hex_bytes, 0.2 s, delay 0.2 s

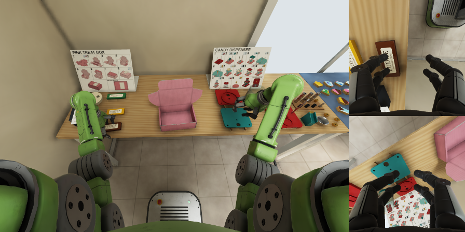R 345 538 416, -13 93 34, -90 -25 36, 30, tips 19 -23 147, 18 23 146, -18 23 147, -18 -23 147. L -391 678 374, 1 100 -1, 4 -1 -100, 80, tips 19 48 147, 18 -48 146, -18 -48 147, -18 47 147. Base. Head 0 55. Camera 1606, 0 82 57, 100 0 0

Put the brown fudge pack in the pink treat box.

800800800800800800C278008008008008008008008008008008008008008008008008008005D2800800800800800800800800800800800800800800800800800
